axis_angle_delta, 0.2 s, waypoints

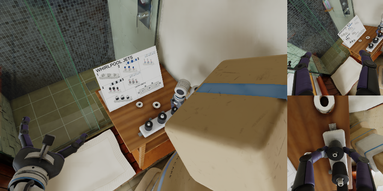R 248 -407 69, 0 0 -100, -82 58 0, 36, tips 0 -26 146, 0 27 147. L 405 138 583, 58 -65 -49, -81 -41 -42, 126, tips 0 75 146, 0 -74 147. Base. Camera 114 178 1036, 30 -48 -82, -82 -57 3

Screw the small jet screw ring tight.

right position: 0.0 0.0 0.0; rotation: 0.00 0.00 -1.00 28.4; gripper: 1.9; thumb: 0.0 2.2 -0.9; index: 0.0 -3.2 -1.3
left position: -0.1 0.0 0.0; rotation: 0.21 -0.95 -0.23 0.1
base: 0.0 0.0 0.0
